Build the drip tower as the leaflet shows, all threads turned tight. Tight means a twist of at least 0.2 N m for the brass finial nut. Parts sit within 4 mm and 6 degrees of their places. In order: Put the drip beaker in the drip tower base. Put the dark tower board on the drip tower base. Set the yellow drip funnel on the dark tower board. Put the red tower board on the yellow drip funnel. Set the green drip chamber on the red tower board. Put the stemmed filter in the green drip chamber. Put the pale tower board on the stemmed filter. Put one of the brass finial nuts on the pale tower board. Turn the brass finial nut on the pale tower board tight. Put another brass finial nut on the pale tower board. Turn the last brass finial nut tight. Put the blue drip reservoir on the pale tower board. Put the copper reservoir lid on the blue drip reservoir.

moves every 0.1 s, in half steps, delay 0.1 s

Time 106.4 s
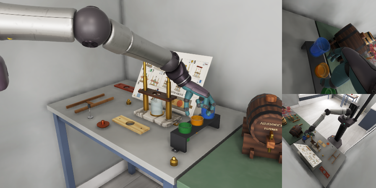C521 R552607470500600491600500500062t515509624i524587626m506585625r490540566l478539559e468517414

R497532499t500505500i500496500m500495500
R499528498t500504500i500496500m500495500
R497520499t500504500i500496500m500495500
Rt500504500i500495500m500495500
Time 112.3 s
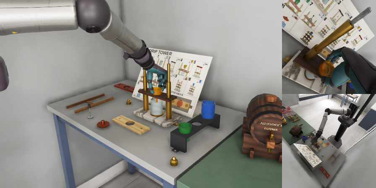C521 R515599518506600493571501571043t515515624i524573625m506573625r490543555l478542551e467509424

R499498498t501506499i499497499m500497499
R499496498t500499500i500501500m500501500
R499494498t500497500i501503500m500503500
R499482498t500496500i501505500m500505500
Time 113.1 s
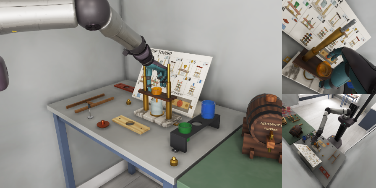C521 R514594518506600493571501571081t515498625i524594626m506594626r490542559l478541554e467507423

R435462468501506502500l500500503
R408480459503508501500r500500502l500500502e501460452
R393498454504510502500t500501500e501474452
R390516468r500500502l500500502e501498468
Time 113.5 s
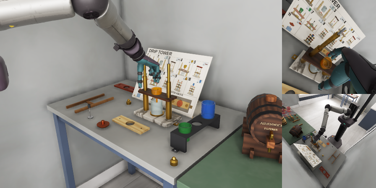C521 R503588512506600494573500568087t515496625i524597625m506598626r490541562l478540558e468499417

R398526491503506505500r500500502l501500501
R404534525r500500502l501500501
R407538554502502503500r500500502e499538555
R411540580504500502500e495546581
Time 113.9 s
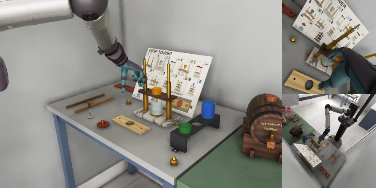C521 R486593512503600496576500565086t515497625i524597625m506598626r490541565l479540559e468500414

R414542597504498502500r500499501e490552596
R422540606
R426542611504496502500e472552610
R432542614e463556611
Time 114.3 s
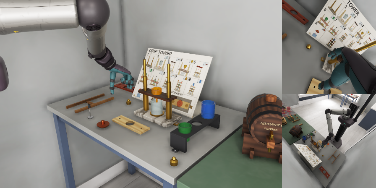C521 R471600529502600497575500566086t515497625i524597625m506598626r490540566l479539559e466508429

R435542614504496502500e457554608
R438542615e446554610
R438544615504498502500
R439542617504498502500
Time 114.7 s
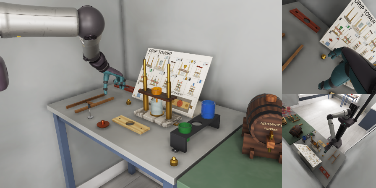C521 R460608549501600498574501567086t515497625i524597625m506598626r490540566l479539559e459517448

R440542616
R445538608502496499500
R452534596
R463526573
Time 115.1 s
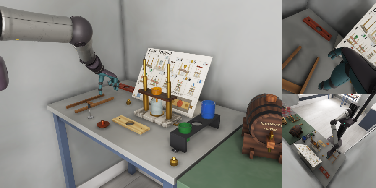C521 R450616569500600499573501569086t515497625i524597625m506598626r490540566l479539559e445525467

R474518552
R487508527
hold
hold
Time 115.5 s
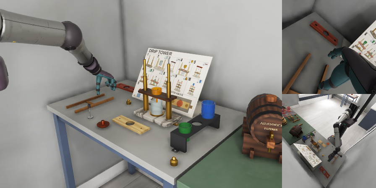C521 R446619578500600499572500569086t515497625i524597625m506598626r490540566l479539559e434530476

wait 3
R501496497
hold
hold
R501496497 B503501500
B512506500
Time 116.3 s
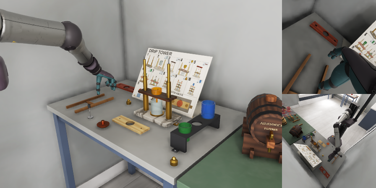C521 R446619578500600500572500569086t515497625i524597625m506598626r490540566l479539559e433530477

B525512500
B538518500
B548522500
B555525500
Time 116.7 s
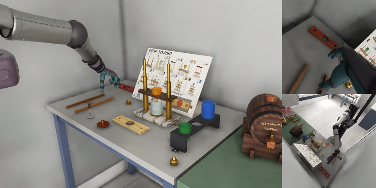C521 R451619590500600500572500569086t515497625i524597625m506598626r490540566l479539559e437530486

B557527500
B556526500
B552524500
B545521500
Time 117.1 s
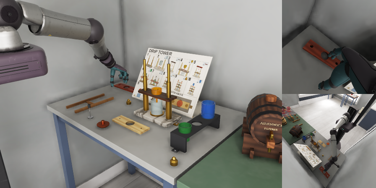C521 R463619614500600499572500569086t515497625i524597625m506598626r490540566l479539559e448530509

B535516500
B522510500
B509504500
hold
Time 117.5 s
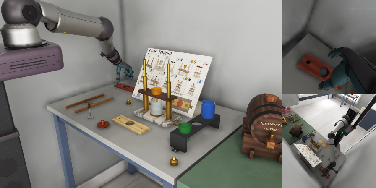C521 R469619627500600499572500569086t515497625i524597625m506598626r490540566l479539559e457529524

hold
hold
hold
hold
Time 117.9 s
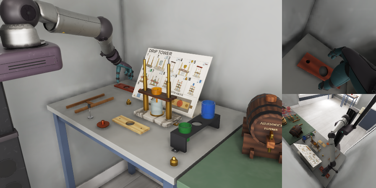C521 R469619626500600500572500569086t515497625i524597625m506598626r490540566l479539559e456529524

hold
hold
hold
R502510496t500504500i500495500m500496500
R505522497
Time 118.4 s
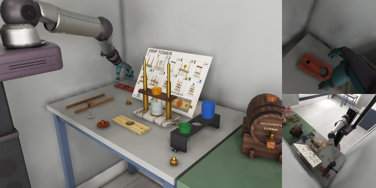C521 R469619626500600500572500569086t515497625i524597625m506598626r490540566l479539559e456530525

R506532498t500504500i500495500m500496500
R506534498t500504500i500495500m500495500
R503534498t500504500i500495500m500495500
R503532498t500504500i500495500m500495500
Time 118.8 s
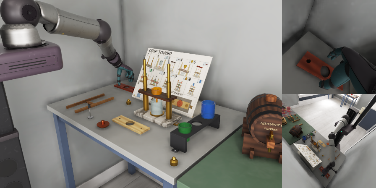C521 R470624626500600499572500569075t515502625i523591625m506593626r490540566l479539559e454533525

R501532497t500504500i500495500m500495500
R501528497i500495500m500495500
R501518497t500503500i500495500m500495500
R500508496t500503500i500495500m500495500
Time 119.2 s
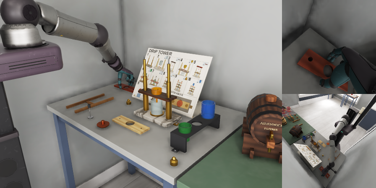C521 R470630626500600499573500569064t515506625i523584625m506586626r490540566l479539559e450537526

Rt500504500i500495500m500495500
Ri500495500m500495500
Rt500504500i500495500m500495500
Rt500499500i501500500m500495500
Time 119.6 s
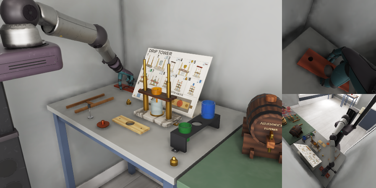C521 R470630626501600500572500569057t515508625i524580625m506581625r490540566l479539559e449537527

Ri500501500m500495500
Rt500507500i500497500m500497500
Rt501522498i499490499m500492498r500501498l500500498
Rt502535493i498484497m500486496r500500497
Rt502537492i498482496m499484495r500500497l501500497
Rt503538491i498479496m499481495r500500497
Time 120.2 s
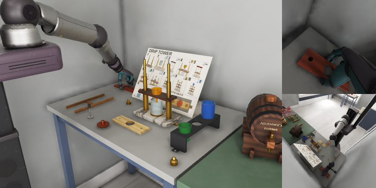C521 R470630626500600500572500569053t515510624i524578625m506578625r490540564l479540558e450537527

Rr500500497l501501498
R500500496r500500497l500500498
R498488497r500500497l500500498
R497474495
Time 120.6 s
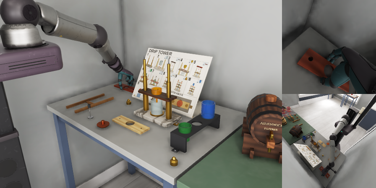C521 R470630627500600500572500569052t515511625i523578625m506578625r490540560l479540555e450537527

R491446489r500501497l500501498
R484420479501502502500
R474398462
R469388446500504500500r499501499l500501498e575422458
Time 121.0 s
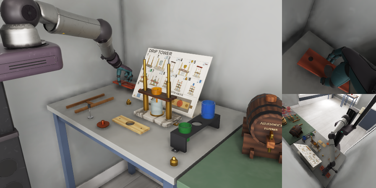C521 R469621625500600500573500569052t515511625i523577626m506578625r490541557l479541552e455532525

R471386431500504500500
R479388418500504500500
R499394408r500502499
R518400401e568426420
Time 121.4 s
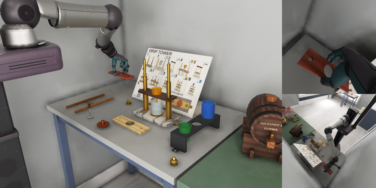C521 R464602614500600501574499567052t515511625i523577626m506578625r490542557l478542551e469517516

R536410399
R547414399
R556420398498498501500e552438394
R561422398e546442386
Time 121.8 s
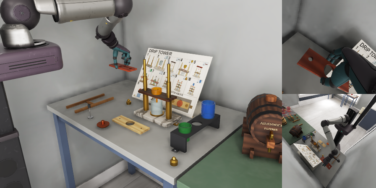C521 R470587597500600501574499567052t515511625i523577626m506578625r490543556l478542551e480504501

R565426397498496501500e539444381
R566426399e528442383
R566430399e520444381
R566430399500498500500e510442380
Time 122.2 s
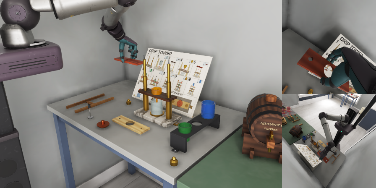C521 R481574580500600500573500568052t515511625i523577626m506578625r490543556l478542551e487494481

R565430397e501444381
R565430397500496500500e492446382
R563432397e486456381
R561436395e479460381
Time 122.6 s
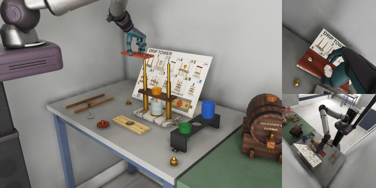C521 R493562562500600501572499569052t515511625i523577626m506578625r490543556l478542551e488484460

R558442390500498500500e472464381
R557450384e464468379
R554462379e459478382
R550474376e455486387
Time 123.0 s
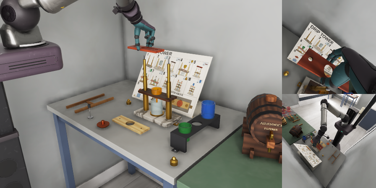C521 R503553543500600501571499570052t515511625i523577626m506578625r490543556l478542551e483478439

R542490383498498501500e457498397
R535506398t502538491e462506413
R524516421e471514435
R517520444
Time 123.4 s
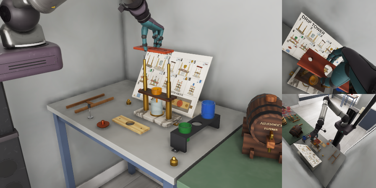C521 R511552524500600500571500571052t515511625i523577626m506578625r490543556l478542551e476476420

R509512469
hold
R498500497
hold
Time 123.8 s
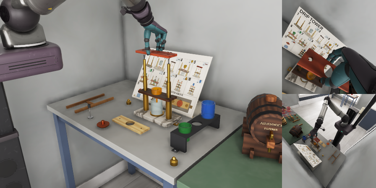C521 R513554518500600500571500571052t515511625i523577626m506578625r490543556l478542551e473478414

hold
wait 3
R496498500
hold
hold
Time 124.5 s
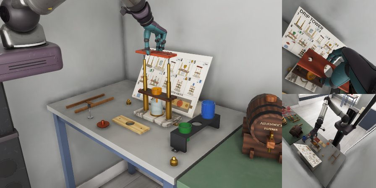C521 R513554519500600500571500571052t515511625i523577626m506578625r490543556l478542551e473478414

hold
R500512504
R504524510499502498500
R504536510
R500538504
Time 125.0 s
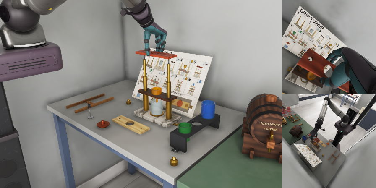C521 R513556519500600500571500571052t515511625i523577626m506578625r490543556l478542551e474479415

R498534501
R496524498
R499518498
R499514498e504516495
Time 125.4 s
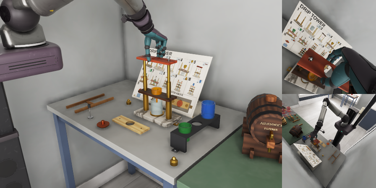C521 R513562520500600500571500570052t515511625i523577626m506578625r490543556l478542551e476482417

hold
R497504499
hold
hold
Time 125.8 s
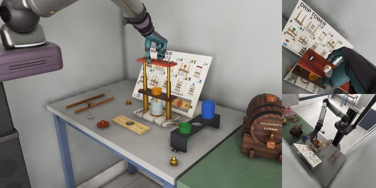C521 R513564520500600500571500570052t515511625i523577626m506578625r490543556l478542551e477484417

R497514499
R497532499
R497556499
R498568501e515550502
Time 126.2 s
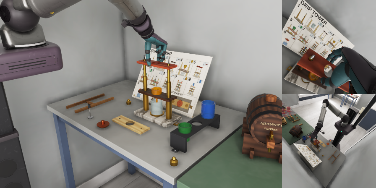C521 R513567520500600499571500570052t515511625i523577626m506578625r490543556l478542551e477485417

R498570501e516554507
R497564499e513554506
R497548499
R497532499
